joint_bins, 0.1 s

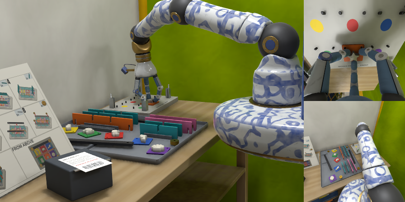R joints 11 70 -32 51 27 68 84, 617 -279 837, -7 -6 -100, -49 -87 9, 30, tips 0 -20 145, 19 11 146, -23 13 146. Torso joints 537. Base. Camera -258 1406 1286, 44 -86 -24, -89 -45 -4

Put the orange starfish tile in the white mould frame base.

128 127 128 128 128 129 128 64 128 127 128 128 128 128 128 128 128 128 128 128 128
